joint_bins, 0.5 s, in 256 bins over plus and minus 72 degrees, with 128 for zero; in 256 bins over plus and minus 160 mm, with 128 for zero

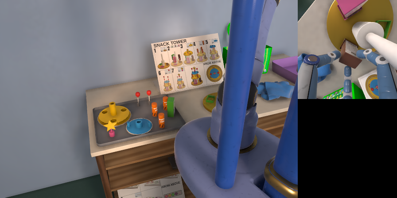R joints 63 42 20 95 -19 45 -41, 394 -377 105, 2 -1 -100, 99 12 2, 41, tips 0 -26 146, 26 17 146, -25 16 147. Torso joints 530. Base. Camera -363 517 711, 76 -39 -52, -50 -86 -7

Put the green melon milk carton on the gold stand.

125 120 139 125 127 142 107 92 128 126 128 126 127 128 128 128 128 128 128 128 128
